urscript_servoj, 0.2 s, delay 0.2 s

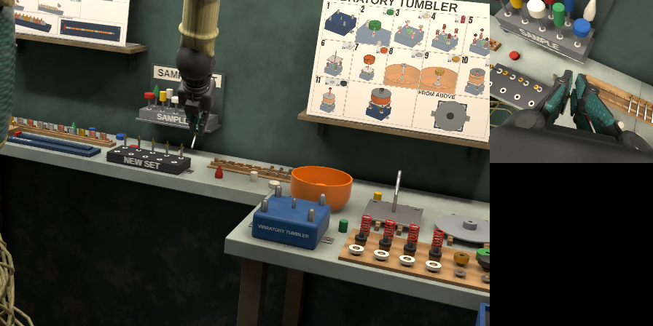R joints 133 12 18 128 -43 19 -8, 633 -15 122, 33 55 -77, 80 -59 -9, 9. Torso joints 715. Camera -31 -1448 520, 47 83 -30, 88 -47 8
servoj([2.3297, 0.2033, 0.3113, 2.2318, -0.7499, 0.3273, -0.1319])
rq_move(235)
set_torso([0.715])

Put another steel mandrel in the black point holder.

servoj([2.2352, 0.2480, 0.3013, 2.3816, -0.8014, 0.7545, -0.3030])
rq_move(255)
set_torso([0.716])
